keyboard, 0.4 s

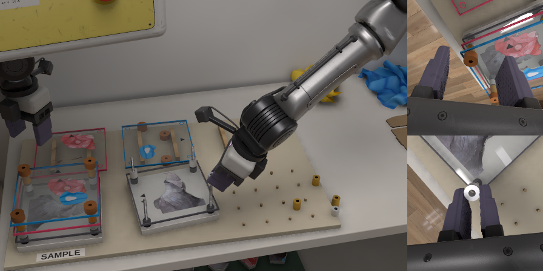R 30 708 810, -47 87 16, 31 0 95, 14. L -348 663 900, 1 100 0, 90 -1 -43, 56. Base. Camera 1628, 0 60 80, 100 0 0

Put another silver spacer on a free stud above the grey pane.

R> a1 f8 x14
